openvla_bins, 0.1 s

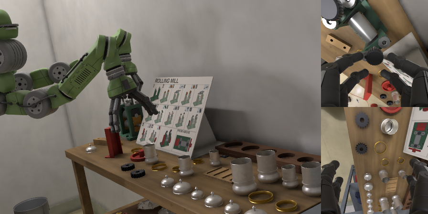R -86 42 1355, 37 92 10, 80 -37 47, 126, tips 18 -74 147, 18 74 147, -18 74 147, -18 -74 147. L -137 -54 1850, 14 99 7, 97 -12 -22, 44, tips 19 31 146, 18 -29 146, -18 -19 146, -18 20 146. Base. Camera 430, -17 -97 -16

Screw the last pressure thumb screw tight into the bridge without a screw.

128 128 128 128 128 128 255 128 128 128 128 128 128 128 128 128 128 128 128 131 127 128 122 87 122 84 129 126 128 128 129 128 128 128 128 128 128 128 128 128 128
